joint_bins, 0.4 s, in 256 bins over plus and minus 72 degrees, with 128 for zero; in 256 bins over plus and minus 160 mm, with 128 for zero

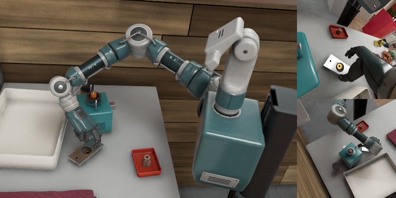R joints 105 27 -124 79 -37 85 58, 487 -88 76, -1 0 -100, -93 37 1, 70, tips 15 4 124, 24 89 125, 7 89 125, -10 40 66, -21 39 60. Torso joints 623. Base. Camera 183 781 953, 9 -80 -59, -98 -19 11

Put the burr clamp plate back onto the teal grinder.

126 128 128 128 128 125 130 184 128 128 128 128 128 128 128 128 128 128 128 128 128 128 128 128 128 128 128
